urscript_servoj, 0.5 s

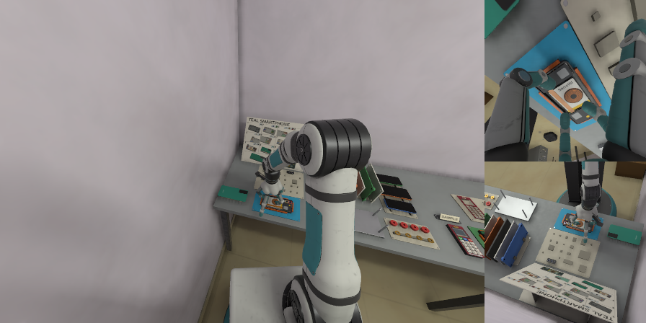R joints -5 26 118 -9 38 118, 515 12 40, -2 -10 -99, -27 -96 11, 59, tips 0 -38 139, 113 -37 129, 22 30 139, -22 30 139, -112 -37 129. Torso joints 632. Base. Camera 25 184 780, 73 -2 -69, -3 -100 0
servoj([-0.0812, 0.4594, 2.0537, -0.1647, 0.6662, 2.0575])
rq_move(160)
set_thumb([0.000, -0.038, 0.139])
set_index([0.113, -0.037, 0.129])
set_middle([0.022, 0.030, 0.139])
set_ring([-0.022, 0.030, 0.139])
set_little([-0.112, -0.037, 0.129])
set_torso([0.632])
set_base([0.000, 0.000, 0.0000])

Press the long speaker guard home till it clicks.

servoj([-0.0872, 0.4639, 2.0532, -0.2562, 0.6963, 2.1348])
rq_move(140)
set_thumb([0.000, -0.043, 0.146])
set_index([0.112, -0.037, 0.130])
set_middle([0.026, 0.035, 0.146])
set_ring([-0.026, 0.036, 0.146])
set_little([-0.113, -0.037, 0.129])
set_base([0.000, 0.000, -0.0006])
